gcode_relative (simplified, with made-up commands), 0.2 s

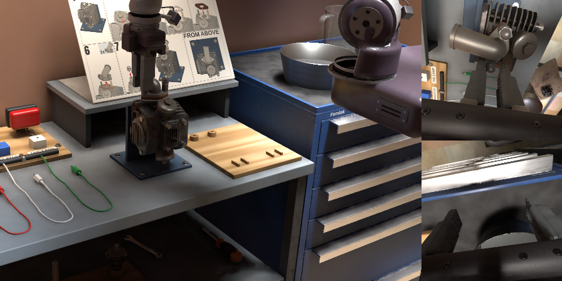R 315 -156 222, 0 0 -100, 0 100 0, 94. L 440 447 206, 0 0 -100, -100 -2 0, 20. Base. Camera -789 1212 703, 72 -57 -40, -59 -80 6

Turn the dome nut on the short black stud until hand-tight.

T1 G91 G1 X0.0 Y0.4 Z0.1
T2 G91 G1 X-3.3 Y-0.4 Z-0.1 A-0.2 B-0.2 C19.3 S19.2
